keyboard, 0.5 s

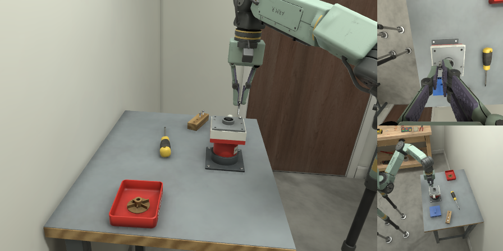R 147 272 757, -1 100 0, -99 -1 13, 8. Base. Camera 473, 2 43 90, 100 -4 0

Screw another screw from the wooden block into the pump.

> d8 f23 s19 q14 x2
